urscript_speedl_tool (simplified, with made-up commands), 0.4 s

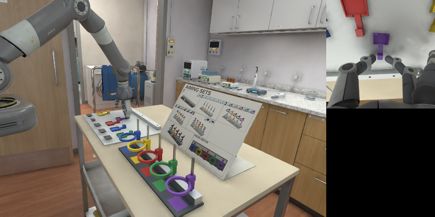R -206 390 1139, 8 99 7, -46 -3 89, 24, tips 0 -25 175, 30 125 157, 0 22 178, -30 125 157. Base. Camera 431, 1 29 96, 100 -5 0

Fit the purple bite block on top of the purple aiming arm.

speedl(in_tool([0.001, 0.000, 0.015, 0.00, 0.00, 0.00]), a=5)
rq_move(253)
set_thumb([0.000, 0.013, -0.002])
set_index([0.000, -0.006, 0.004])
set_middle([0.000, -0.016, -0.005])
set_ring([0.000, -0.007, 0.006])
set_base([0.000, 0.000, 0.000])
